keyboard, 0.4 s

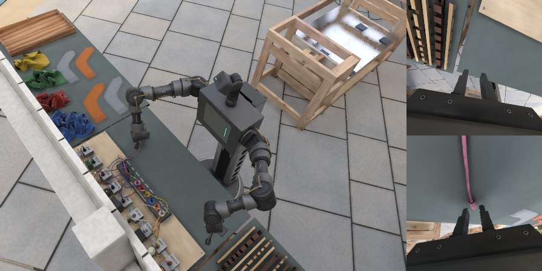R -255 1713 1142, 2 81 59, -100 0 4, 24. L 220 1502 454, 22 94 26, -76 0 65, 27. Base. Camera 1745, 8 83 56, 100 -9 0

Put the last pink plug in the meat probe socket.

R> f12 s1
